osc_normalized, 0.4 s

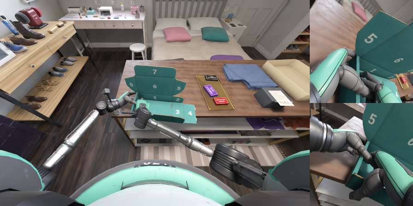R 419 101 838, 17 24 -95, 98 -9 15, 96, tips 16 -8 123, 23 102 125, 6 106 125, -10 40 66, -21 39 59. L 486 85 876, 1 -97 -23, -98 -5 20, 96, tips 13 12 122, 23 -106 124, 7 -107 125, -10 -40 65, -22 -39 60. Base. Head 0 52. Camera 94 -1 1373, 58 0 -81, 0 -100 0

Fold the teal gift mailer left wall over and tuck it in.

[0.000, 0.000, 0.000, 0.000, 0.000, 0.000, -0.71, 0.000, 0.000, 0.000, 0.000, 0.000, 0.000, 0.000, 0.000, 0.000, 0.000, 0.000, 0.000, 0.000, 0.000, 0.000, 0.000, 0.000, 0.000, 0.000, 0.000, 0.000, -0.85, 0.033, 0.005, 0.003, 0.007, 0.002, -0.002, 0.000, 0.000, 0.000, 0.000, 0.000, 0.000, 0.000, 0.000, 0.000, 0.000, 0.000, 0.000, 0.000, 0.000]
